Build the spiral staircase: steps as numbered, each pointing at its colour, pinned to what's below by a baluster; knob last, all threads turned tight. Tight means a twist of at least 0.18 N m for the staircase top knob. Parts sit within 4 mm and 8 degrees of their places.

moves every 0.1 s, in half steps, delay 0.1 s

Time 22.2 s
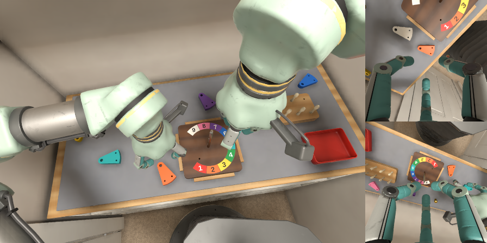C564 R517587288500600500400500504024t500480647i517510647m483510647e585532270 L475620287500600500597500474055t500536647i531482647m470482647e409560264

hold
hold
hold
hold
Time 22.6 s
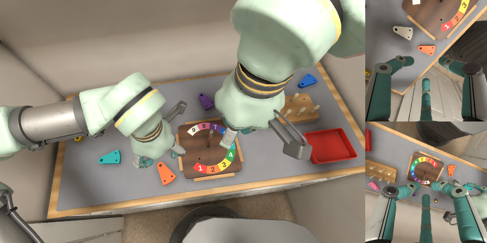C564 R517587288500600500400500504024t500480647i517510647m483510647e585532270 L475620288500600500597500475055t500536647i531482647m470482647e409560264

hold
L483506510500492500500
L465516525500482500500
L437532546500468500500
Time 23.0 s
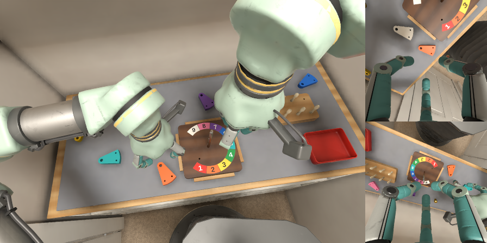C564 R517587288500600500400500504024t500480647i517510647m483510647e584532270 L474620288500600500597500476055t500536647i531482647m470482647e409561264

L415544563501458497500
L396554576501450497500
L388558582501446497500
L384560584499444498500
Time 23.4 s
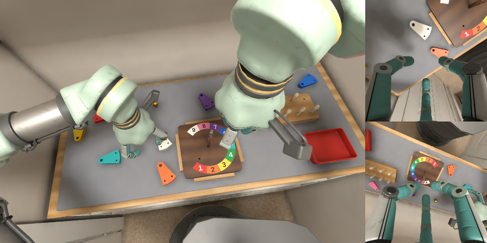C564 R517587288500600500400500504024t500480647i517510647m483510647e585532270 L461628299502600499600498499055t500536647i531482647m470482647e403567260

L384560584500444500500
L382560584500444500500
L382558584500444500500
L382560584501444497500
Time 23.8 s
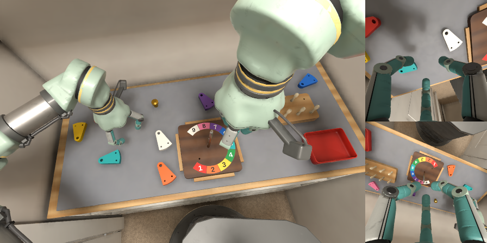C564 R517587288500600500400500504024t500480647i517510647m483510647e585532270 L442638313503600499595497530055t500536647i531482647m470482647e398574257

L382560584501444497500
L382560584501444497500
L385558585499444498500
L390554581499448498500
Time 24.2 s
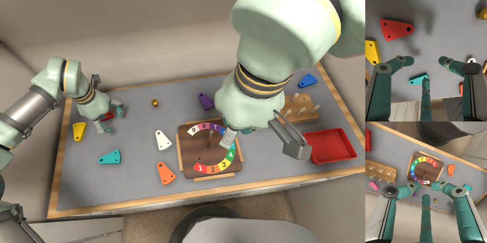C564 R517587288500600500400500504024t500480647i517510647m483510647e585532270 L423648327505600500582496558055t500536647i531482647m470482647e398580259

L400550574500452500500
L422540560500460500500
L443528544500470500500
L470514525
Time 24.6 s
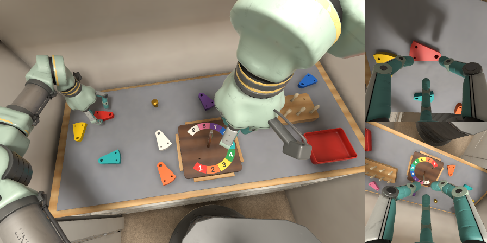C564 R517587288500600500400500504024t500480647i517510647m483510647e585532270 L407656339506600500564496577055t500536647i531482647m470482647e404586267

L487504510
hold
hold
hold
hold
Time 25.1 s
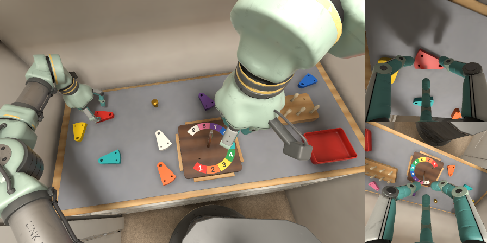C564 R517587288500600500400500504024t500480647i517510647m483510647e585532270 L404658341506600500560496580055t500536647i531482647m470482647e408589271

L501514497
L499532498
L499546498501500502500
L501546497
L503532497
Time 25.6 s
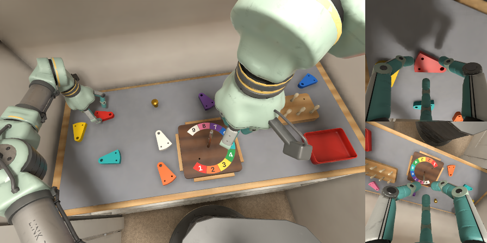C564 R517587288500600500400500504024t500480647i517510647m483510647e585532270 L404662341506600500560496580055t500536647i531482647m470482647e408591271

hold
hold
hold
hold
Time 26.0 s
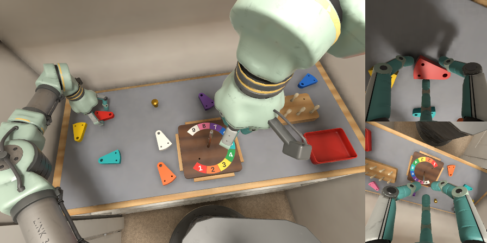C564 R517587288500600500400500504024t500480647i517510647m483510647e585532270 L404667341506600501560496580055t500536647i531482647m470482647e409593272

R523510507 Lt500496500i496502500m504502500
R545526521 Lt500495500i495503500m505503500
R579546539500498500500 Lt500495500
R603562552 Lt500495500i495503500m505503500
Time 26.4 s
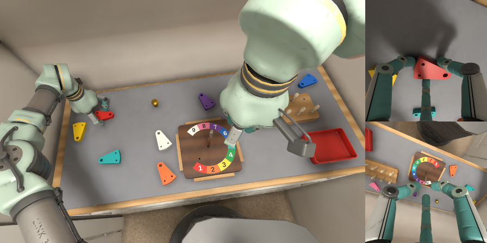C564 R520589290500600500400500504024t500480647i517510647m483510647e587533270 L403667341506600501560496580048t500532647i527484647m473484647e409593272

R622574561500496500500 Lt500495500i495503500m501501500
R628580563 Lt500497499i496502498m504503498
R631582566500496500500 Lt500493497i490505495m511507495
R631582566 L500494496t500489495i485508493m518510492
